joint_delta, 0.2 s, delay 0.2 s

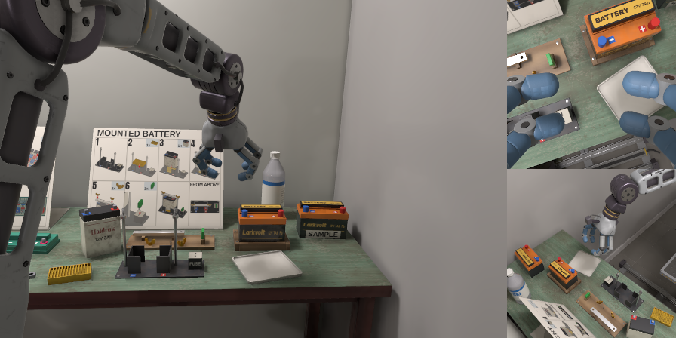R joints -60 14 91 8 48 75, 610 560 218, 14 44 -88, 95 -31 0, 46, tips 18 -31 130, 18 31 130, -18 31 130, -18 -31 130. Torso joints 213. Camera 565 -303 454, 11 96 -25, 99 -10 4

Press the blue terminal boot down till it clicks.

done
